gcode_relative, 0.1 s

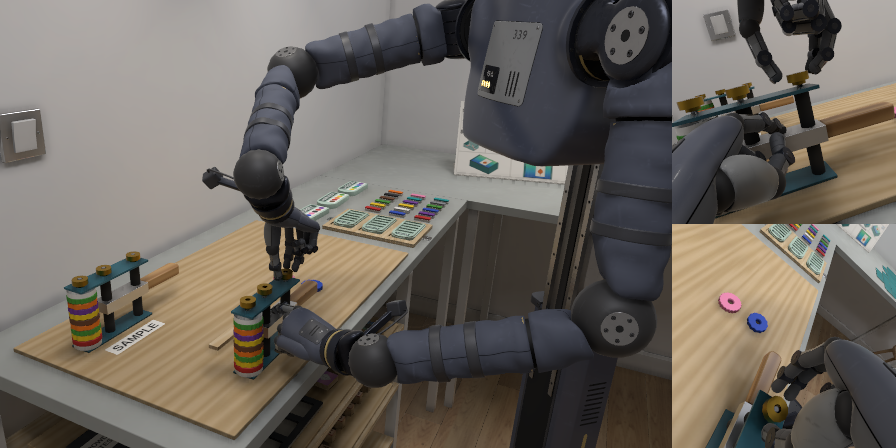R 424 -126 1000, 1 0 -100, -69 -73 -1, 30, tips 15 24 124, 24 69 125, 6 69 125, -10 41 66, -22 39 59. L 416 -59 893, 3 -69 -72, -64 54 -54, 0, tips 33 -78 94, 29 -110 121, 6 -40 64, -10 -37 59, -22 -38 54. Camera 623 767 1423, -29 -89 -35, -96 29 4

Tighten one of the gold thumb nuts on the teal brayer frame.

T1 G91 G1 X0.0 Y0.0 Z0.0 A0.0 B0.0 C0.0 S29.5
